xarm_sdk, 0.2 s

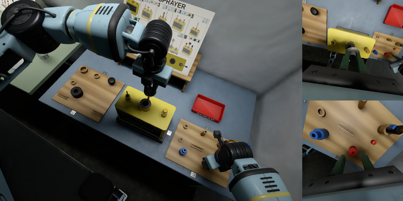R 441 -419 63, 0 0 -100, 76 -66 0, 45. L 492 -78 302, -1 0 -100, 8 -100 0, 19. Base. Camera 222 -203 769, 43 19 -88, 49 -87 6
right.set_servo_cartesian([441.5, -419.0, 62.7, -179.9, -0.1, 49.0])
right.set_gripper_position(350)
left.set_servo_cartesian([491.8, -77.7, 302.0, -179.9, 0.5, 4.4])
left.set_gripper_position(145)
base.move(0.0, 0.0, 0.0)

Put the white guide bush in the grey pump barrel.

left.set_servo_cartesian([491.8, -77.6, 296.9, -179.9, 0.5, 4.4])
left.set_gripper_position(109)
base.move(0.0, 0.1, 0.0)
